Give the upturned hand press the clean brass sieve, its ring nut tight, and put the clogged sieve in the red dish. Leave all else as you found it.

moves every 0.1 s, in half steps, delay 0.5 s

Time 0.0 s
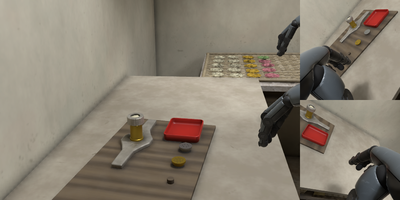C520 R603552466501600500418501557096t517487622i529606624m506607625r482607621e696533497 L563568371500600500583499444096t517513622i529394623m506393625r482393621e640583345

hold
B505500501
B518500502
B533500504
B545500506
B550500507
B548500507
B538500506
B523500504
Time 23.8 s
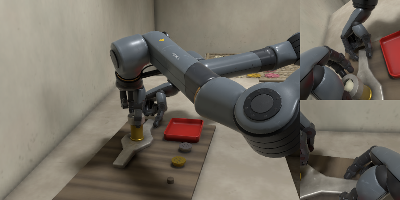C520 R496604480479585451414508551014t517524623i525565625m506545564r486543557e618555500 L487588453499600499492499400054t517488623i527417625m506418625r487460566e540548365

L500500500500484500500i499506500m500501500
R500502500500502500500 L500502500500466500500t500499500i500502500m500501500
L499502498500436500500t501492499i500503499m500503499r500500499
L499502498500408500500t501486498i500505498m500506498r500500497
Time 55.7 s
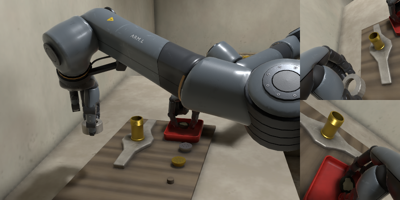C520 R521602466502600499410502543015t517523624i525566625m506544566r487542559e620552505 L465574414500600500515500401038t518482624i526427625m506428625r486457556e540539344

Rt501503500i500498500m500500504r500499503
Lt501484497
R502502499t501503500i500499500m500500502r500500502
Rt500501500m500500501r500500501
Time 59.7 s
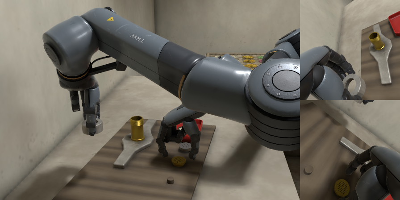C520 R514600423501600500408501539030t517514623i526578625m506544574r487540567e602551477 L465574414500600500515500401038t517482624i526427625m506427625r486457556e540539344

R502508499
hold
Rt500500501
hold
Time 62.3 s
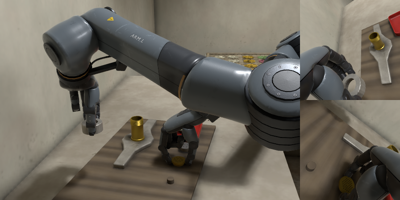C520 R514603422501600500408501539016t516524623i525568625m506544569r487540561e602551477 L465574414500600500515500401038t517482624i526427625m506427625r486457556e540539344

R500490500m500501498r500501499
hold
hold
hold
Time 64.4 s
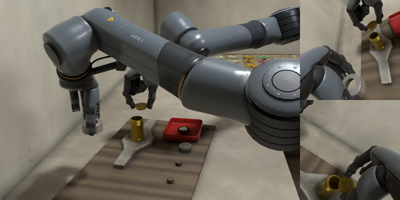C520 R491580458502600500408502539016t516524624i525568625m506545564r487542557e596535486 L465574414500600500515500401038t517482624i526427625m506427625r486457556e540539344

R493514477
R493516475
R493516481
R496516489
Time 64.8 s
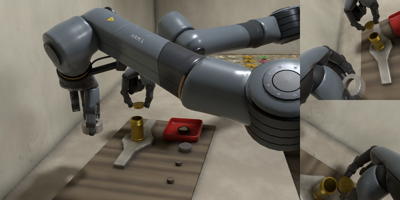C520 R490580459501600500408501539016t517524624i525568625m506545563r486543556e596535486 L465574414500600500515500401038t517482624i526427625m506427625r486457556e540539344

R500516496
R502514499
R501512502
R500512500
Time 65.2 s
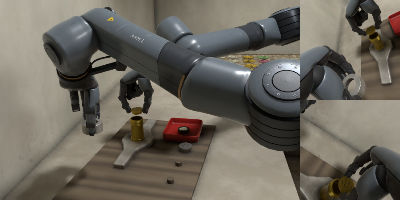C520 R488583454502600500408502539016t517524624i525568625m506545563r486543556e594536481 L465574414500600500515500401038t517482624i526427625m506427625r486457556e540539344

R500512500
hold
hold
hold
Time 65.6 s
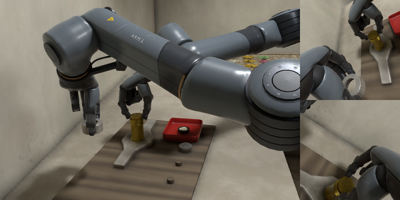C520 R488586454501600500408501539016t517524624i525568625m506545563r486543556e594537480 L465574414500600500515500401038t517482624i526427625m506427625r486457556e540539344

R500504500
R500500500t502507498i499493498
Rt501503500i500498500
Rt500499500i500501500
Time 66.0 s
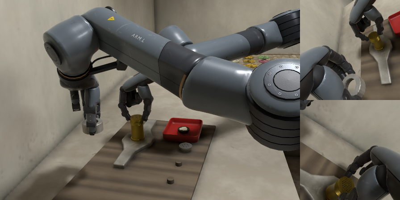C520 R488587454501600500408501539016t517524623i525568625m506545563r486543556e594537479 L465574414500600500515500401038t517482624i526427625m506427625r486457556e540539344

Rt500499500
Rt500498500i500502500
Rt500498500i500502500
Rt500495500i500505500m500500502r500499502
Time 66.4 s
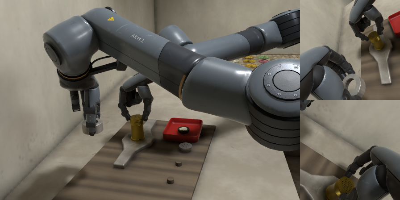C520 R488587454501600500408501539017t517523623i525568625m506545563r486543556e594537479 L465574414500600500515500401038t517482624i526427625m506427625r486457556e540539344

Rt500496500m500500506r500499505
Rm500498507r500499505
Rm500499508r500499505
R500496500t500498500i500502500r500499505
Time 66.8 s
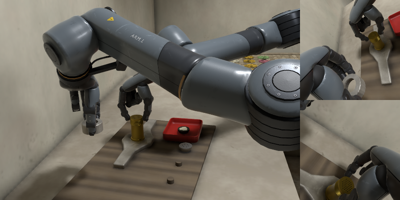C520 R488587454501600500408501539020t516521624i526571625m506545563r486543556e594537479 L465574414500600500515500401038t517482624i526427625m506427625r486457556e540539344

R501484502t501495500i501505500m500501504r500499505
R502472506498500501500
R508472522489502504500m500500502e513498540
R517478545479506508500t500499500 Lt500484497i500508498m500506499
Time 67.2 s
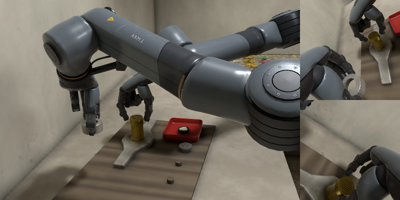C520 R488587454501600500408501539025t516517624i526575625m506543570r487542561e594537479 L465574414500600500515500401038t517482624i526427625m506427625r486457556e540539344

R527492573468510512500
R534506590461512515500 L501498504500498500500
R534528590458512513500 L507500508498486501500
R529546579458512513500 L514502516498470501500
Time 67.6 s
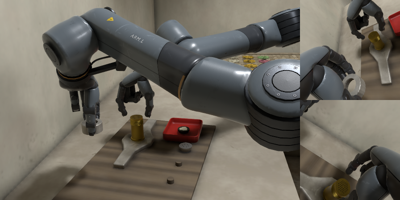C520 R489583455500600496408501540032t517513624i526579625m506544574r487541566e595536483 L465574414500600500515500401038t517482624i526427625m506427625r486457556e540539344

R523560556466510513500 L522504524500452500500
R515564535476508509500e540534511 L529506532500438500500
R508554522485506506500e525520504 L533506537500430500500t503485497i500509498m499508498
R505534513491502503500 L532504541500428500500
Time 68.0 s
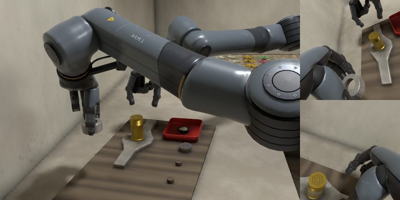C520 R495584472489595470412504547032t517513624i527580625m506544575r487541566e609546500 L465574415500600500520500402038t515481624i526427624m506427625r486457556e540540343

R502516506 L533504543501426502500
L532502541501426502500
L532502539501428502500
L532502539500428500500
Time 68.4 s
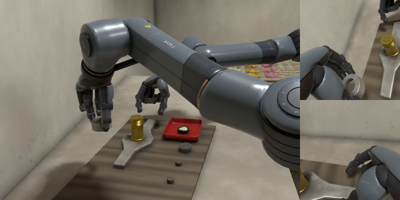C520 R498596480480586453414508551032t517513624i527580625m506544575r487541566e619554503 L471575421500600499560499420038t515481624i526427624m506427625r486457556e545545339

L532504539500426500500
L531504538498426501500
L532504539498426501500
L531504538500432500500
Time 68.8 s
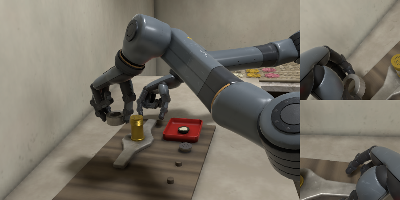C520 R498598481480585451414509551032t517513624i527580625m506544575r487541566e620554503 L478576430500600500593500464038t516482623i526427624m506427625r486457556e546552346

L523502528499452498500
L512500515497474499500
L507502506498484501500
L507502506500486500500
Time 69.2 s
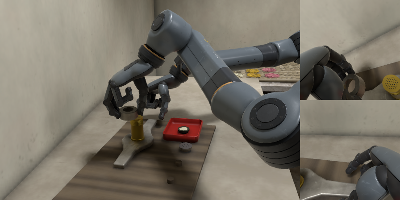C520 R498598481480585451414509551032t517513624i527580625m506544575r487541566e619554503 L485577439500600501598500519038t516482623i526427624m506427625r486457556e546556365

L507500508499486498500
L507500508499486498500
L507492525501492504500e474466505
L510488533503494503500e426398474
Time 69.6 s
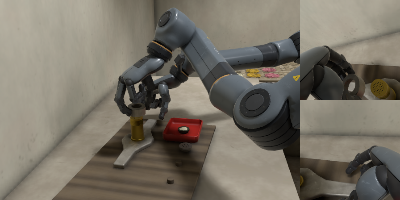C520 R498598481480585451414509551032t517513624i527580625m506544575r487541566e620554503 L489577443499600500590500544038t516482623i526427624m506427625r486457556e547557375

L506504498499482498500e414362459
L505512479496472495500e451404484
L506506493499476496500e485458510
L506500504e495484510
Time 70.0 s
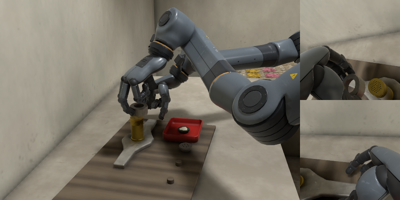C520 R498598481480585451414509551032t517513624i527580625m506544575r487541566e619554503 L490577447499600501585501552038t516482623i526427624m506427625r486457556e545554379

hold
hold
Lt503484497i500508499m499507498
R500500500 L499500498500498500500
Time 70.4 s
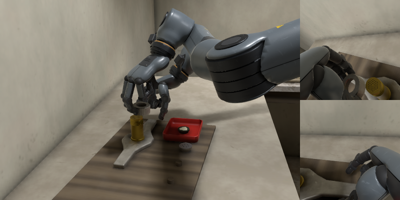C520 R498598481480585451414509551032t517513624i527580625m506544575r487541566e619554503 L492578447499600500576501565038t516482623i526427624m506427625r486457556e534534375

Rt500502500i500499500
R498508501500498500500i500498500
R496518500500494500500t500507500i500494500m500500498r500500499
R494522500500494500500t500502500i500498500m500501500r500500501
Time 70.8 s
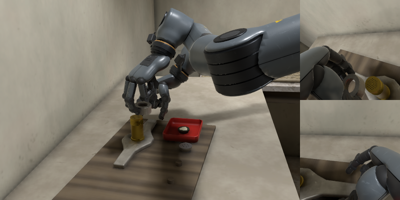C520 R498598481480585451414509551032t517513624i527580625m506544575r487541566e619554503 L492578447500600500576500565038t516482623i526427624m506427625r486457556e534533376

R496522501t500504500i500496500m500500499r500499500
R500518500500498500500t500499500i500501500m500500501r500500501
R500514500
R500508500
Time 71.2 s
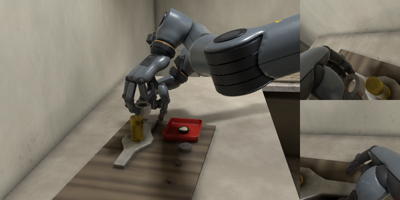C520 R498600481481585451413509549029t517515624i526577625m506544575r487541566e619554502 L492578447500600500575500566038t518481623i526426625m506427625r486457556e534533376

hold
hold
Rt500504500i500496500
Rt500505500i500495500 Lt500484497i500509498m499507498
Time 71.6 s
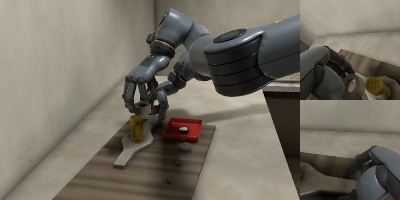C520 R497604481482585450412509547026t517517624i526576625m506544575r487540567e618554501 L492578447500600500575500566038t518481623i526426625m506427625r486457556e534533376

hold
Rt499505500i499495500
Ri499495500
Rt499505500i499495500
Rt499505500i499495500
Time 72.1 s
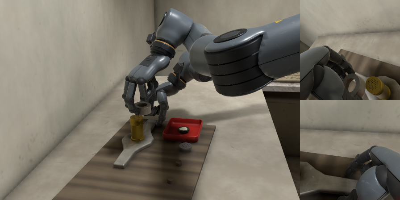C520 R497604481482585450412509547024t517518624i526574625m506544575r487540567e618554501 L492578447500600500575500566038t517481623i526426625m506427625r486457556e534533376

Rt499506500i500500499
Rt499506500i500501500
Rt499504499i500497499
Rt500513497i499487497m500500498r500500498
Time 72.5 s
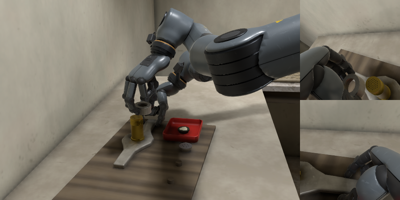C520 R497604481482585450412509547019t518521624i525568625m506544575r487540567e618554501 L492578447500600500575500566038t516481623i526427624m506427625r486457556e534533376

Rt501522493i498478493m500500497r500500497
Rt502528491i498475490
Rm500500497r500500497
Rm500500497r500500497
Rm500500497
Ri498476490m500500497r500500497
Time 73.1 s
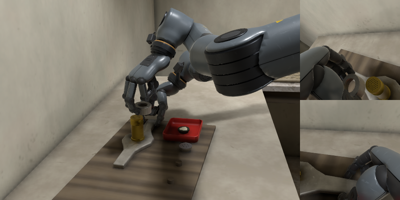C520 R497604481482585450412509547015t518523624i525565625m506544574r487541566e618554501 L492578447500600500575500566038t516481623i526427624m506427625r486457556e534533376

L496502506
Rm500500497r500500497 L487506518t503484497m499508497
L480510527
Rm500500497r500501498 L478516527
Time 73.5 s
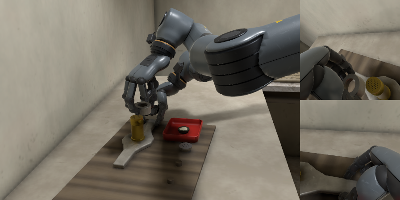C520 R497604481482585450412509547013t517524624i525565624m506544570r487541562e618554501 L492578447500600500575500566038t516481623i526427624m506427625r486457556e534533376

L482520522
L491522510
Rm500501498r500501499 L497522503
L500522500
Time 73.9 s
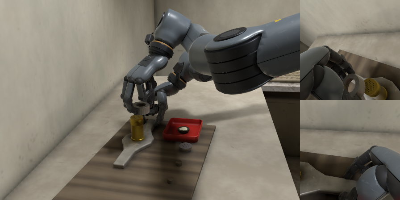C520 R497604481482585450412509547013t517524624i525565624m506544566r487541559e618554501 L490579450500600499575500566038t517482623i526427624m506427625r486457556e534533380

L500520500
L500520500
L498518501
Lt501484497i500508499m499507498
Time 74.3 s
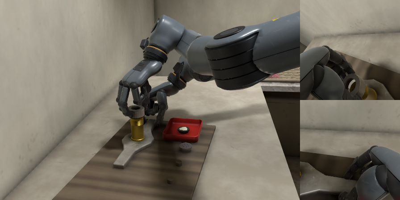C520 R497604481482585450412509547014t517524624i525565624m506544564r487542558e618554501 L487583453500600499575500566038t518482623i526427624m506428625r486457556e536534384

hold
hold
L498506501500516500500
L498504501500538500500e488492462
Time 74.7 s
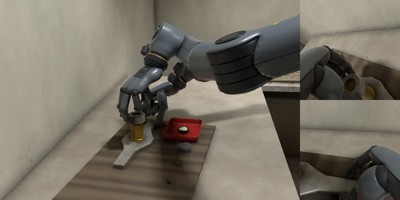C520 R497604481482585450412509547014t517525624i525565624m506545563r487542557e618554501 L488587453500600500575500566038t517482623i526427624m506428624r486457556e536535384

L496506501499566498500
L496506501499592498500
L498506501499604498500e488476404
L499508503499604498500
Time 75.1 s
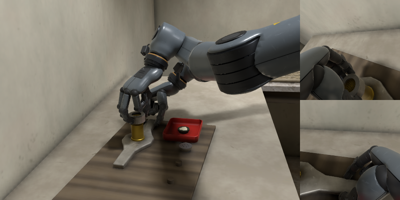C520 R497604481482585450412509547014t517525624i525565624m506545563r487542557e618554500 L488587453500600500578500562038t517482623i526427625m506428625r486457556e536535382

L499508503501604497500
L501508504501606497500e501468434
L501508504499604498500e498460456
L502508506499600498500e496454478
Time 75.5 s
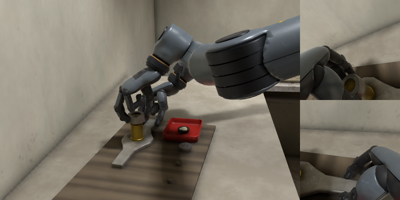C520 R497604481482585450412509548014t517525624i525565624m506545563r487542557e618554501 L487587454500600500600500504038t517482623i526427625m506428625r486457556e533531366

L503508503501590497500e494456496
L503508503501580497500
L503506503501574497500
L504506505499576498500i500506499m499506499
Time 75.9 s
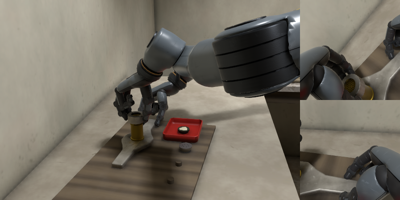C520 R497604481481585450413509548014t517525624i525565624m506545563r487542557e618555501 L487587454500600499573499432038t516482623i526427625m506428624r486457556e532524352

L505504507499578498500e499536548
L504504505499582498500e502550563
L504504505501594497500
L506502504501588497500
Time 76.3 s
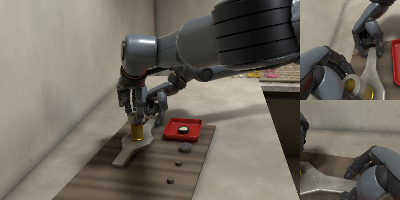C520 R497604481481585450412509548014t517525624i525565624m506545563r487542557e618554500 L487587454499600500519500402038t516483623i526428625m506428624r486457556e531517354

L507502506501550497500
hold
hold
hold
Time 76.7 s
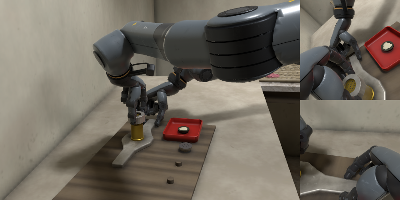C520 R497604481482585450413509548014t517525624i525565624m506545563r487542557e618554501 L487587454499600500457499410038t517483623i526428625m506429624r486457556e531525368

Lt500490499i500504500m500503500
L501502504500498500500t500498500i500501500m500501500
Lt500501500i500499500m500499500
L501504502500496500500t500501500i500498500m500498500
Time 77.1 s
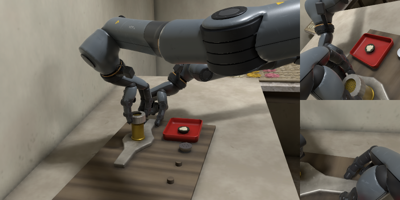C520 R497604481482585450413509548014t517525624i525565624m506545563r487542557e618554501 L488587454500600500439500421038t517483623i526428625m506429624r486457556e531525376

L499504498500484500500t500501500i500497500m500497500
L500502494500466500500t500501500i500497500m500497500
L497502493500436500500t500506500i501492500m500491500r500501503e496492420
L496502495498412501500t500505500m500491500r500501505
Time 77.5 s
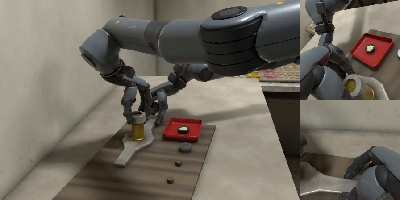C520 R497604481482585450413509548014t517525624i525565624m506545563r487542557e618554501 L488587454500600500440500420041t517485624i526427625m506428625r486457556e531525375

L501504497500410500500t500503500i501494500r500501505
L503502501503418501500r500501505
L501502502503424501500t500499500r500501505e509506460
L501502502503422501500r500501504e512534474
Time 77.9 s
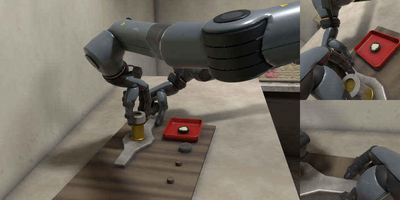C520 R497604481482585450412509547014t517525624i525565624m506545563r487542557e618554501 L488587454499600499465499406047t517487624i526423625m506424625r486457557e531525365

L501500502501418502500r500501503
L499500503501410502500
L497500503501402502500
L498500501499398503500
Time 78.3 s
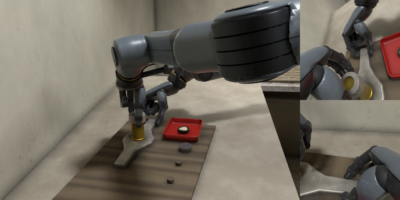C520 R497604481482585450412509547014t517525624i525565624m506545563r487542557e618554501 L488588453500600499528499404057t517490624i527417625m506417625r487459564e532522351

L498498501499396503500
L496498501499394503500
Rt504526492i498475490r500501499 L496498501499394503500t500499500i500501500m500501500
L498498501498396501500t500495500i500505500m500505500
